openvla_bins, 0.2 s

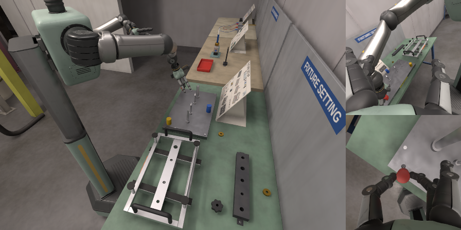R 75 -234 1295, 34 63 70, 37 59 -72, 26, tips 0 -23 144, 23 85 143, 0 20 146, -23 79 145. L -206 -457 1053, 39 70 -60, -85 52 6, 126, tips 0 76 145, 23 -103 129, 0 -74 147, -23 -103 129. Base. Camera 772, -2 -75 -66

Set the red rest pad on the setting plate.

132 129 130 128 128 128 22 128 128 128 128 128 128 128 128 128 128 128 128 128 128 128 128 128 128 255 128 128 128 128 128 128 128 128 128 128 128 128 128 128 128
